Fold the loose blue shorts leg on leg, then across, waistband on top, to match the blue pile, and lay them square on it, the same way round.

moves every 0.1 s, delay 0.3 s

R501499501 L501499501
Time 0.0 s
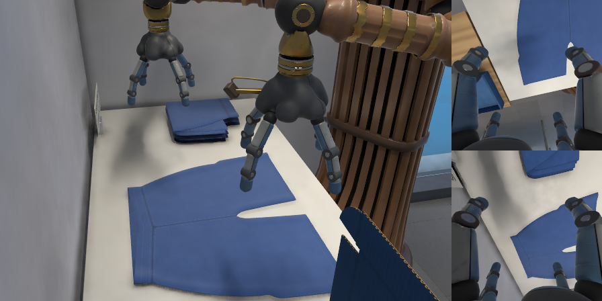C529 R454615557500600500568500427195t500390679i609500679m500609679r391500679e461557661 L530601430500600500432500573195t500610679i610500679m500390679r390500679e633549437

hold
R501499501 L501499501 B500501500
R501499502 L501499502 B501502500
R501499503 L501500503 B502503500
R500499504 L501500504 B502503500
R500499505 L500500505 B502504500
R500499506 L500499506 B503505500
R500499506 L500499507 B503506500
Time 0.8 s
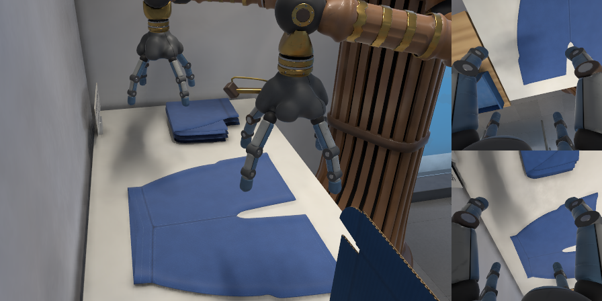C529 R454615557500600500568500426195t500390679i609500679m500609679r391500679e461557661 L530602430500600500432500573195t500610679i610500679m500390679r390500679e633549437

R500499507 L500499507 B503506500
R500499508 L499499508 B504507500
R499499509 L499499509 B505508500
R498499510 L499500510 B505508500
R499499510 L499500510 B505509500
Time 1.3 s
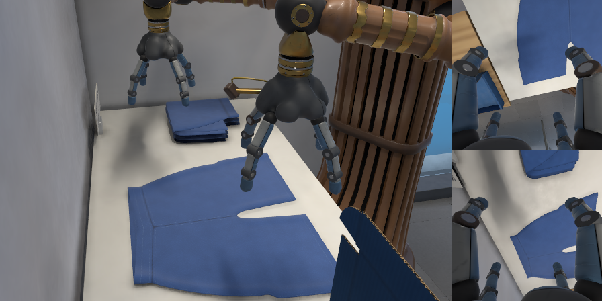C529 R454615557500600500568500426195t500390679i609500679m500609679r391500679e463558661 L530602430500600500432500573195t500610679i610500679m500390679r390500679e634549434

R499499511 L499499512 B505510500
R499499512 L499499512 B506511500
R499499512 L498499512 B506511500
R498499513e502497508 L498499513 B506511500
R498499514 L498500514 B507512500
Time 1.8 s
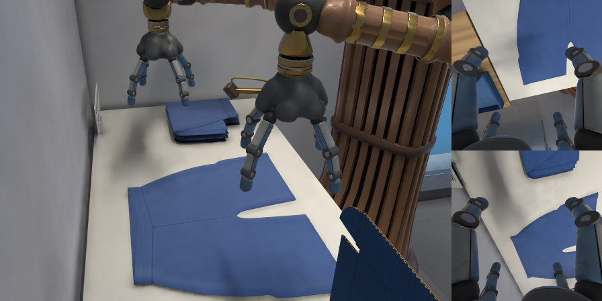C529 R454615557500600500568500426195t500390679i609500679m500609679r391500679e466558661 L530602430500600500432500573195t500610679i610500679m500390679r390500679e634549429

R498499514 L498499514 B507513500
R498499514 L498499513 B507513500
R498499514 L499499514 B508513500
R497499515 L498499516 B508513500
R497499515 L497500516 B508514500
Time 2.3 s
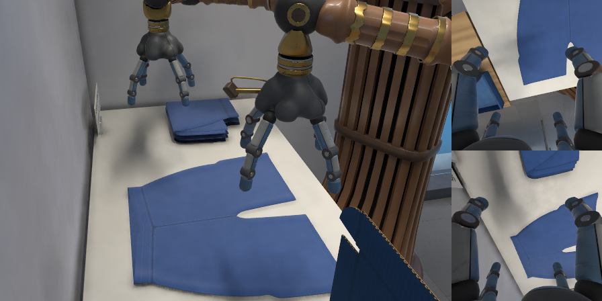C529 R454615557500600500568500427195t500390679i609500679m500609679r391500679e470558660 L530601430500600500432500573195t500610679i610500679m500390679r390500679e633549422

R498499516 L498500516 B508514500
R498499516 L498499515 B508514500
R498499516 L498499515 B508515500
R498499516e505498510 L498499516 B508515500
R498499516 L498500516 B508515500
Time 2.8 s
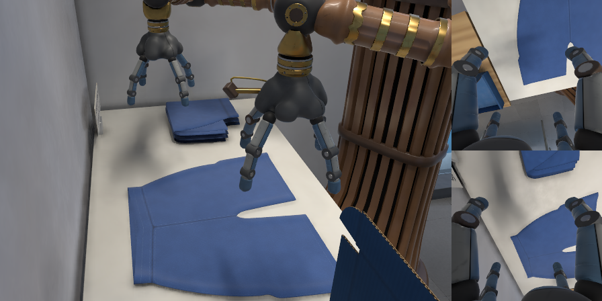C529 R454615557500600500568500426195t500390679i609500679m500609679r391500679e475559659 L530602430500600500432500573195t500610679i610500679m500390679r390500679e632548414

R498499516 L498500517 B508515500
R498499516 L498499517 B508515500
R497498516 L498499516 B508514500
R497499516 L497499516e489505503 B508514500
R498499516 L497499516 B508515500
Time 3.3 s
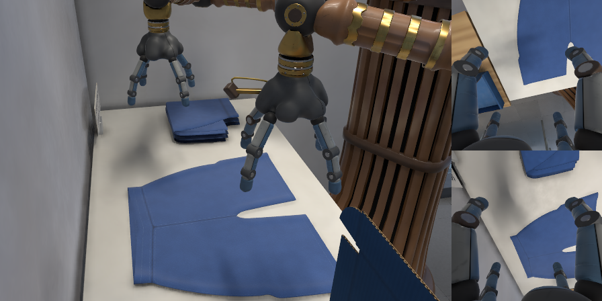C529 R454615557500600500568500426195t500390679i609500679m500609679r391500679e481559657 L530602430500600500432500573195t500610679i610500679m500390679r390500679e630548406

R498499516 L498500515 B508515500
R498498515e506497510 L499500515 B508514500
R498499515 L498499515 B508513500
R498499515 L498499515 B508513499
R497498515 L498499515 B507513499
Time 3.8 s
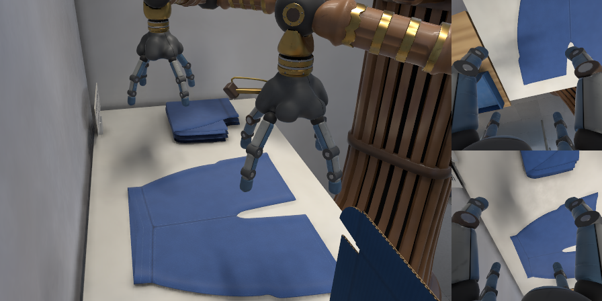C529 R454615557500600500568500427195t500390679i609500679m500609679r391500679e488560655 L530602430500600500432500573195t500610679i610500679m500390679r390500679e628548398

R498499514 L498500514 B507513500
R499499513 L499499513 B507512501
R499499512 L499499512 B507512500
R498499512 L498499512 B506511500
R498499512 L498499512 B506511500
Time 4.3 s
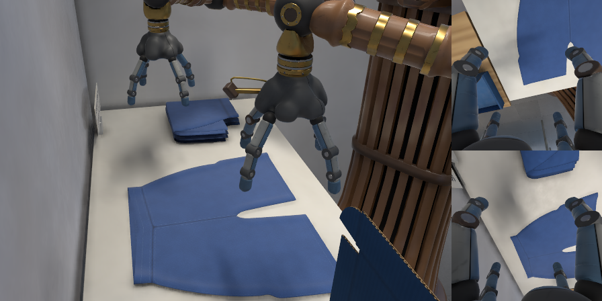C529 R454615557500600500568500426195t500390679i609500679m500609679r391500679e494560653 L530601430500600500432500574195t500610679i610500679m500390679r390500679e625549392

R499499511 L499499511 B505510500
R499498510 L500499510 B505509500
R500498509 L500500509 B505509500
R500499509e503497503 L499500509 B505509500
R500499508 L500500508e494500502 B504508500
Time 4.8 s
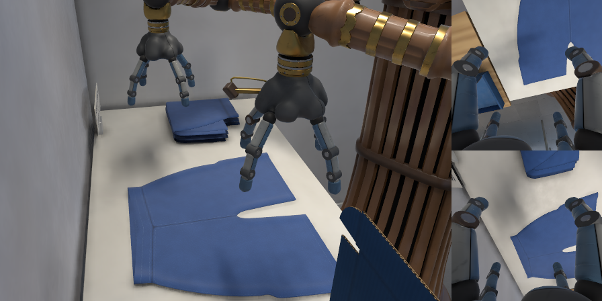C529 R454615557500600500568500426195t500390679i609500679m500609679r391500679e499561650 L530601430500600500432500573195t500610679i610500679m500390679r390500679e623548386

R500499507 L500499507e493502503 B504506500
R500500507 L500500507e493504503 B503506500
R499498506 L499497506 B503505500
R501499504 L501499504 B503504500
R501499503 L501500503 B502504500
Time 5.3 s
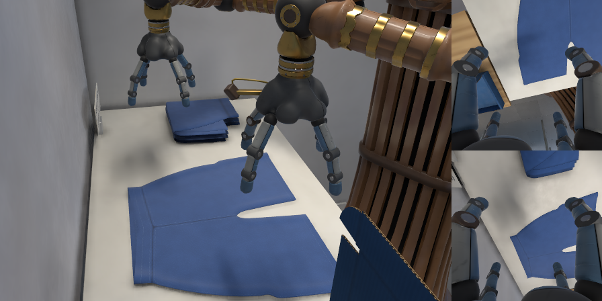C529 R454615557500600500568500426195t500390679i609500679m500609679r391500679e503561648 L530602430500600500432500574195t500610679i610500679m500390679r390500679e622548382

R501499503 L501500503 B501503500
R501498503 L502499503 B501502500
hold
hold
hold
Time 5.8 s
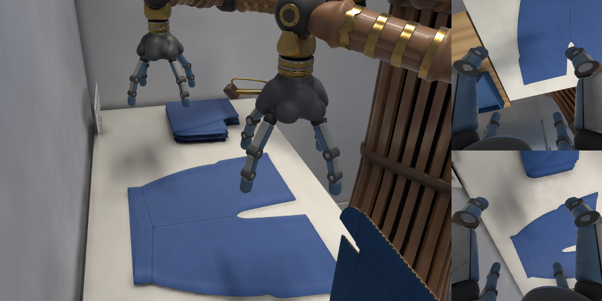C529 R454615557500600500568500426195t500390679i609500679m500609679r391500679e504561647 L530602430500600500432500573195t500610679i610500679m500390679r390500679e621547380

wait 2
Li507500497r493500497
Li519500491r481500491
Li525500487r475500487
Li522500487r478500487
Li515500489r485500489
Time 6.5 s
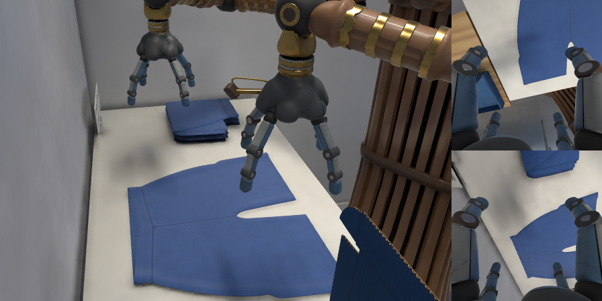C529 R454615557500600500568500426195t500390679i609500679m500609679r391500679e505561647 L530601430500600500432500574195t500610679i613500677m500390679r387500677e621547380

Li512500491r488500491
hold
hold
Ri501500500r499500500
Ri507500497r493500497
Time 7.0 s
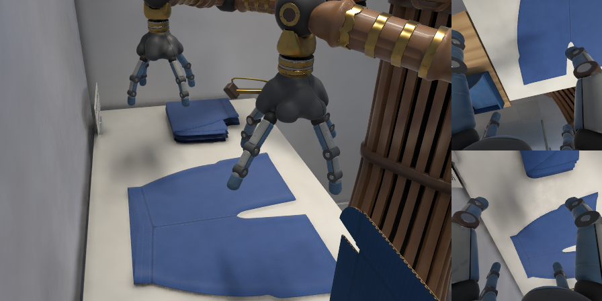C529 R454615557500600500568500426195t500390679i609500679m500609679r391500679e505561647 L530601430500600500432500574195t500610679i644500659m500390679r356500659e621547380

Ri517500492r483500492
Ri526500486r474500486
Ri525500485r475500485
Ri520500486r480500486
hold
hold
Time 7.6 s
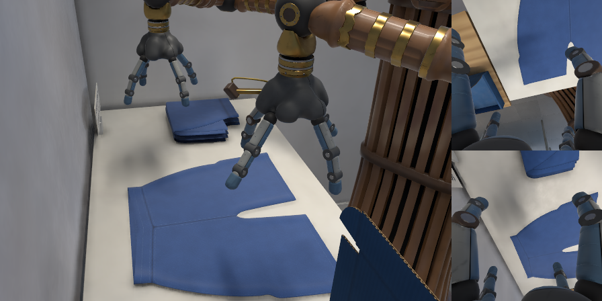C529 R454615557500600500568500426195t500390679i626500672m500609679r374500672e505561647 L530601430500600500432500574195t500610679i646500658m500390679r354500658e621547380

hold
R501500498t500503500m500497500 L501501507t500496500m500504500
R500501495500501500500t500509500m500491500 L501503515500501500500t500491500m500509500
R500502494t500512500m500488500 L500504519t500488500m500512500
R499502494500501500500t500510500m500489500 L500504521500501500500t500490500m500511500
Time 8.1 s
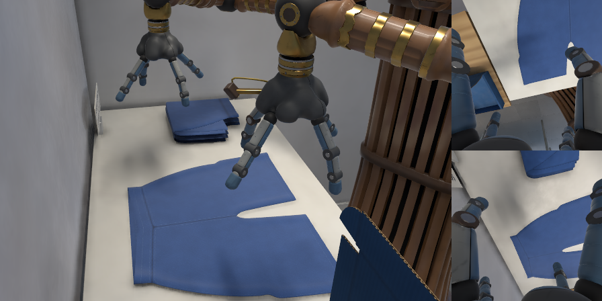C529 R454615557500600500568500426195t500390679i645500658m500609679r355500658e505561647 L530601430500600500432500574195t500610679i646500658m500390679r354500658e621547380

R499503493500502500500t500507500m500489500 L500504523500502500500t500493500m500511500
R500503492500502501500t500505500m500489500 L500505525500502501500t500495500m500511500
R499503491500502501500t500505500m500489500 L500506527500502501500t500495500m500511500
R499503490500502500500t500506500m500489500 L501507529501502500500t500494500m500511500
R499504490500502500500t500508500m500489500 L500507530501502500500t500493500m500511500
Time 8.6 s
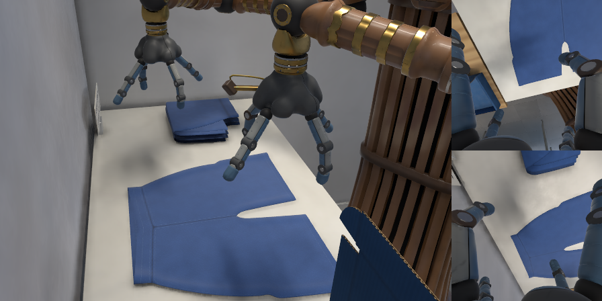C529 R453617554501600500566500425169t500405679i645500658m500594679r355500658e502562644 L530604440501600500434501575169t500595679i646500658m500406679r354500658e615548383

R499505490500502500500t500508500m500489500 L500508531500502500500t500492500m500511500
R499505490500502500500t500508500m500489500 L500508533500503500500t500492500m500512500
R498506489500503501500t500508500m500489500 L500508534501503500500t500492500m500512500
R498506489500503501500t500508500m500488500 L500509535501503500500t500492500m500512500
R499506489500502500500t500508500m500488500 L500510535500503500500t500492500m500512500e477510517
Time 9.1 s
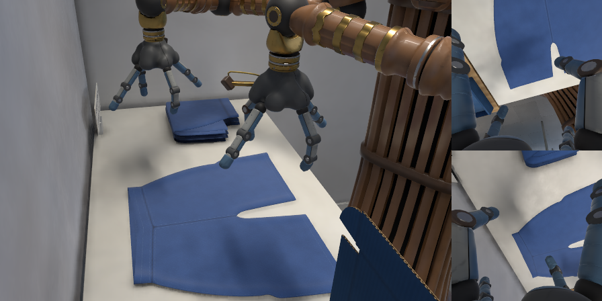C529 R451620549500600500563500422141t500415679i645500658m500577679r355500658e499563640 L529608456500600499437501577142t500585679i646500658m500423679r354500658e606549388

R499507489500502500500t500508500m500488500 L500510535500503501500t500492500m500512500e477508519
R498507489499503500500t500510500m500487500e493503490 L500511536500503501500t500490500m500512500e478508518
R498507488499503501500t500511500m500487500 L500511536501503500500t500489500m500513500e477508521
R498507488500503501500t500512500m500487500 L500511536501503500500t500488500m500513500e479506520
R498510489500503500500t500512500m500487500 L501513536500503501500t500488500m500513500e478508523
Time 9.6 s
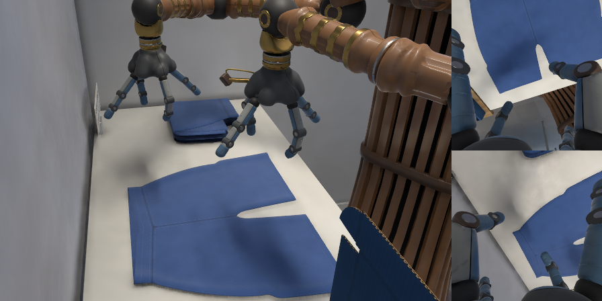C529 R450624542500600501559500419111t500428679i645500658m500559679r355500658e495566635 L528614476500600499441501581111t500572679i646500658m500441679r354500658e595552397

R498509489500503500500t500513500m500494500 L500512536500503501500t500487500m500506500
R498509489500503501500t500513499m500494499 L500512535501503500500t500487500m500506500
R498509489500503501500t500513499 L501513534501503500500t500487500
R499509489500503500500t500503499 L501513534501503501500t500497499m500505499
R499510489500503500500t500506498i497500502m500487496r503500502 L501513534500504501500t500489496i497500502m500518493r503500502
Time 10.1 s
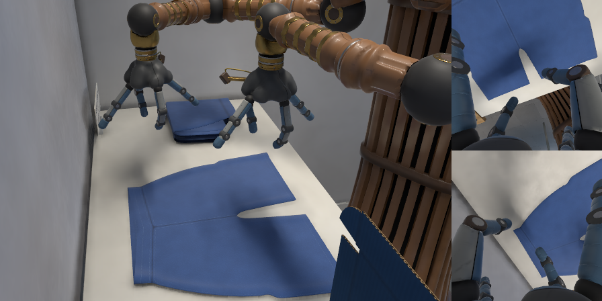C529 R448629536501600500554500416074t500447679i645500658m500541679r354500658e492568630 L527621496500600499446501584074t500553679i646500658m500459679r354500658e583555409

R498510490500504501500t500501500i501500500m500499500r500500499 L501514533500504500500t500495500i500500499m500500499r500500499
R498511490499503501500t500503501r499500499 L501515532501503500500t500493498i499500500m500507497r501500500
R499511490499503500500t500502501 L501514531501503501500t500503502i503500498m500491503r497500498
R499511491500503500500t500504501 L502514530500503501500t500501501
R498511491500503501500t500507497i498500502m500489496r503500503e496504491 L502515528500503501500
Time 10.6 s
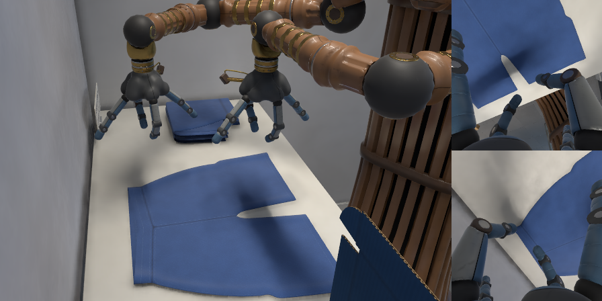C529 R446635530500600501548500412053t500459677i644500659m500532677r357500659e489571624 L527629515501600499452501588046t500537677i643500660m500471676r357500660e573559423

R499511491500504501500t500501500i501500500m500501500r500500501 L502515527501504501500
R499511492500504501500 L502515525501504501500
R499512492500503500500m500506502r499500499 L502515524500503500500
R499512492500503500500 L502515524500503500500
R499512493500503501500r498500498 L502515523501503501500
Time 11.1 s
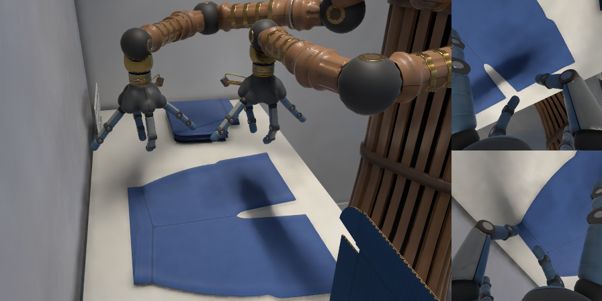C529 R444642525500600500543500410046t500465677i645500658m500531677r355500659e487575620 L526638532500600500457500590055t500538679i646500658m500463678r354500658e566564436

R499512494500503501500i502500498 L503515521501503501500
R500512494500503500500 L503514519500503501500
R500512494500503500500 L503514518500503501500
R499511495499503501500 L503514517501503500500
R499511496499503501500 L503514516501503500500e498513514
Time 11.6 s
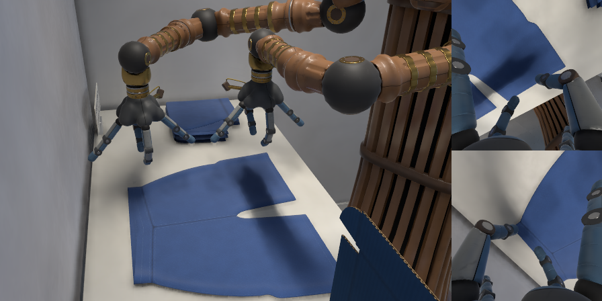C529 R443650521500600500537500407055t500463679i644500659m500537679r356500660e486579616 L527647545500600500463500593055t500538679i645500658m500463678r355500658e562568447

R500511496500502500500 L502514515500503501500e498512515
R500511495500502500500 L503514514500503501500
R500510496500503501500 L503513512
R500510497e499504495 L503512511501502500500
R501510497500502500500i503500497e498503493 L503511510500503500500
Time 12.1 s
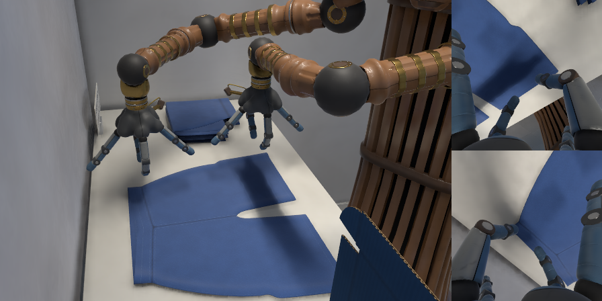C529 R442657518500600500532500405055t500463679i644500660m500537679r356500659e486583613 L528655554500600500468500595055t500538679i645500658m500463678r355500658e560574456

R500509497500502500500 L503511509
R500508497500502500500 L503511508500502501500
R501508498500502501500 L502510507501502501500
R501507498500502501500 L502508506501502500500
R501506499500502500500 L503508505
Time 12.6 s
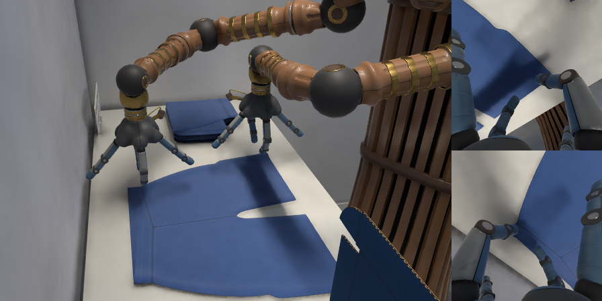C529 R441663516500600500528500404055t500463679i644500660m500537679r356500659e485586610 L529662560501600499473501596055t500538679i645500658m500463678r355500658e559577462

R501506499 L503508505500501501500
R501505499500501500500 L503506505500501501500
R501504499 L502505504500501500500
hold
hold
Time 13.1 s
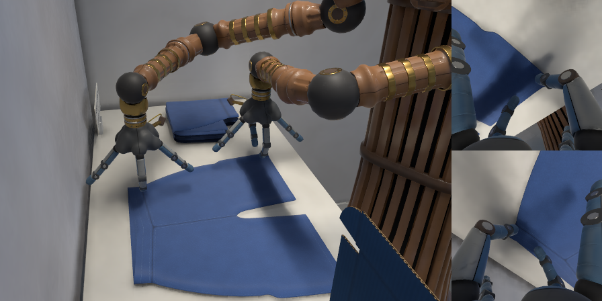C529 R440668515500600500524500403055t500463679i644500660m500537679r356500659e486589609 L529668564500600500476500597055t500538679i645500658m500463678r355500658e559580466

hold
hold
L502499500
R502498500
L502498499
hold
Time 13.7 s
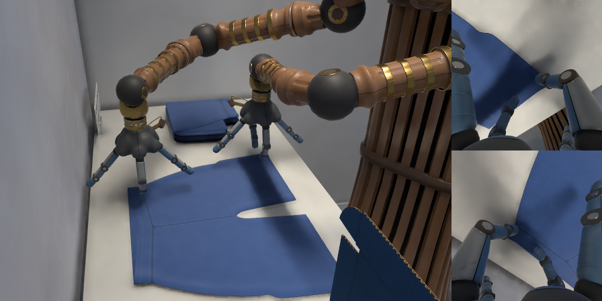C529 R440669515500600500524500403055t500463679i644500660m500537679r356500659e486590608 L529669565500600500477500597055t500538679i645500658m500463678r355500658e559581467

L502499500
hold
L501500500
R502500500 L501502500
R502503500 L501504500
R501505500 L501505500
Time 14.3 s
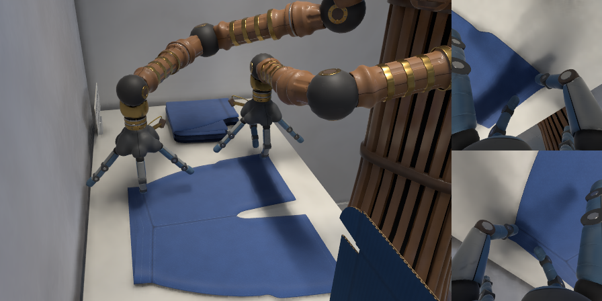C529 R441669515500600500524500403055t500463679i644500660m500537679r356500659e486589608 L530669565500600500477500597055t500538679i645500658m500463678r355500658e559581466

R501507500 L502507500
R501507499 L502508500
R501507499 L502507500
R501505500 L501506500
R502504500 L501505500
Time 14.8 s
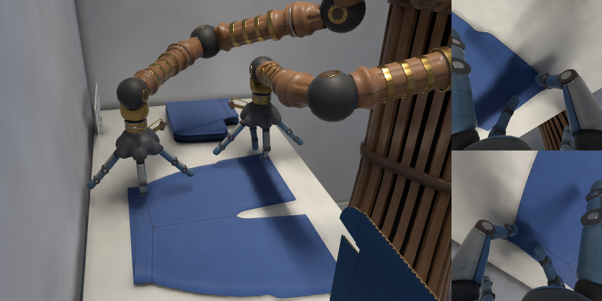C529 R441672515500600500524500403055t500463679i644500660m500537679r356500659e486591608 L530672565500600500477500597055t500538679i645500658m500463678r355500658e560582467

hold
hold
hold
R501500501 L501500500
R501501501 L501502500
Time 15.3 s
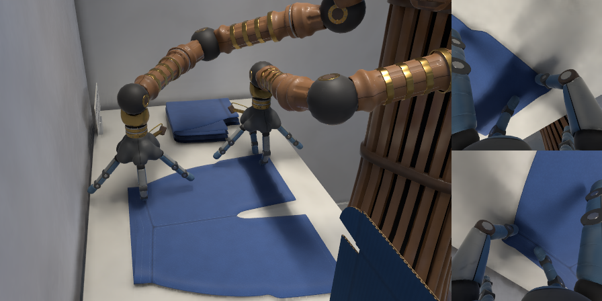C529 R441675515500600500524500403055t500463679i644500660m500537679r356500659e487593608 L530675565500600500477500597055t500538679i645500658m500463678r355500658e560584467

R501502500 L502502500
R501502500 L502502500
hold
hold
hold
R502500500 L501500500
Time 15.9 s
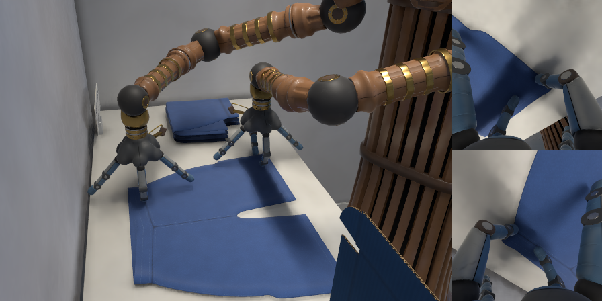C529 R440676515500600500524500403055t500463679i644500660m500537679r356500659e487593608 L530676565500600500477500597055t500538679i645500658m500463678r355500658e560584467

L501501500
R501501500 L501501500
R501501500 L501501500
R501501500
R501501500m500501501 L501501500m500500501
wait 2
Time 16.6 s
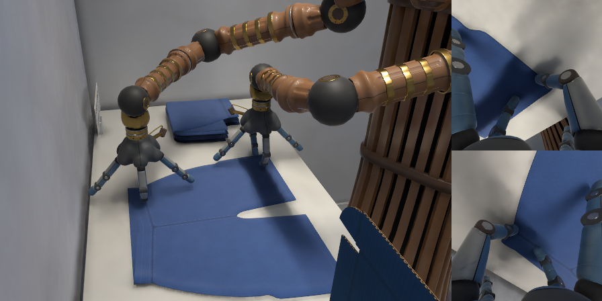C529 R441677515500600500524500403054t500462679i644500660m500537678r356500659e487594608 L530677565500600500477500597055t500537679i645500658m500463678r355500658e560585468

R501501499t500505500i502500498m500497501r498500498 L501501498t500495500m500504500
R502501498 L502501497m500505500
R502501497t500505500m500496501 L502501497t500495500
R502501497t500505500m500496500 L502501497t500495500m500504500
R502501498t500505500m500496501e498498496 L502501497m500504500
R502501498t500505500m500496501 L502501497t500495500m500504500
R501501498t500505500 L502501497t500496500m500504500
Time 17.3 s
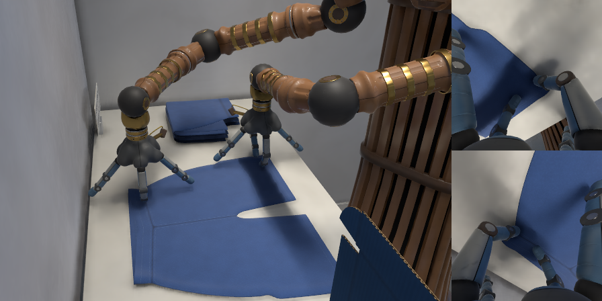C529 R441677514500600500524500403045t500467679i643500661m500532678r357500660e487594607 L530677564500600500477500597045t500532679i645500658m500467678r355500658e560585467

R501501498t500505500m500496500 L502501497t500496500m500504500
R502501498t500506500m500496501 L502501497t500496500m500504501
R502501498t500506499m500496500 L502501497t500496500m500503501
R502501498t500506499m500496500 L502501497t500496500m500504500
R501501497t500506500m501495500 L502501497t500496500m500504500
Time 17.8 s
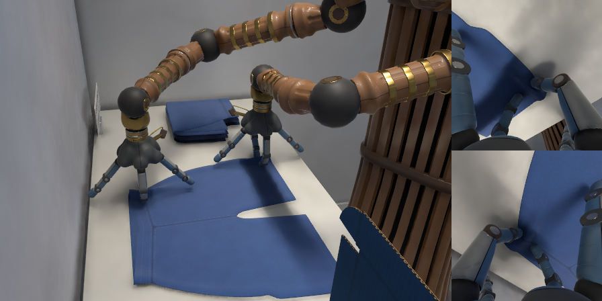C529 R441677512500600500524500403032t500475679i643500661m500526678r357500660e486593606 L530677562500600500477500597032t500525679i645500658m500473678r355500658e560585465

R501501497 L503501497t500496500m500504500
R502501498t500505500m500496501 L503501497t500496501m500503501
R502501498t500506499m500496500 L502501497t500496501m500503501
R502501498t500506499m500495500 L502501497t500495500m499504501
R501501498t500506499m501495500 L502502497t500494499m500505500
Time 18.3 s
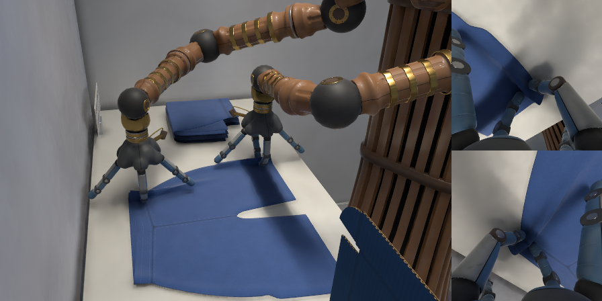C529 R442677511500600500524500403017t500483679i643500661m500520678r357500660e486593605 L531677561500600500477500597019t500519679i645500658m500480678r355500658e561585464

R501501497t500505500m501496500 L502502497t500494499m500505500
Rt500506499m500501500 Lt500495500m500505500
Rt500512493i502500498m500485492r499500499 L502502499t500495500m499504500
Rt500522485i498500501m500470480r502500502 Lm499500500
Rt500529477i495500504m500459468r506500505 Lt500488493i499500501m499516491r501500501
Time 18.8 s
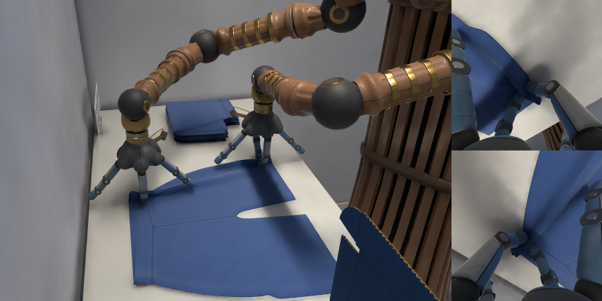C529 R442677510500600500524500403006t500489680i643500661m500514679r357500660e486594604 L531677560500600500477500597005t500511679i645500658m501486679r355500658e561584462

Rt500529478i493500505m500461469r508500506 Lt500477484i495500504m499532478r505500504
Ri495500504m500462470r508500506 Lt500470477i491500507m499542466r508500507
Ri497500502r506500504 Li492500507m499540467r508500507
Ri499500500r502500501 Li492500506r508500506
Li492500506m499540468r508500506
